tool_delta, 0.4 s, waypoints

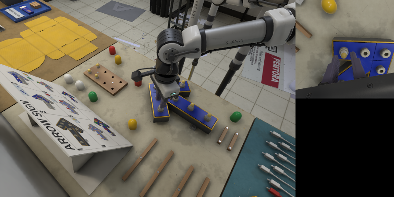R 63 454 332, 0 100 0, -36 0 93, 25. Base. Camera 548, 3 80 60, 100 -4 0

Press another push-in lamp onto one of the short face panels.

R547565474500500500500 B500500500
